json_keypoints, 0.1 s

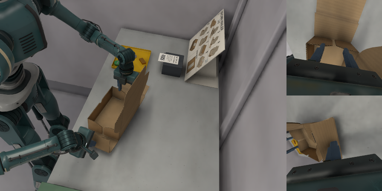R 366 -202 64, 27 52 -81, -25 -78 -58, 0. L 465 109 84, 3 -1 -100, 95 -32 4, 56. Base. Camera 552 -803 1016, 0 69 -72, 99 9 8
{"right": {"points": [334.1, -264.0, 160.8, 369.0, -194.0, 69.3, 363.9, -209.5, 57.7]}, "left": {"points": [460.8, 111.1, 203.7, 500.9, 97.4, 85.2, 428.9, 121.4, 82.4]}, "base": [0.0, 0.0, 0.000]}

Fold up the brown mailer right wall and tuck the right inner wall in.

{"right": {"points": [335.7, -265.2, 159.2, 371.8, -188.3, 72.7, 363.2, -215.3, 52.2]}, "left": {"points": [460.2, 111.9, 185.8, 498.5, 98.5, 66.2, 423.7, 123.5, 65.5]}, "base": [0.1, 0.0, 0.000]}
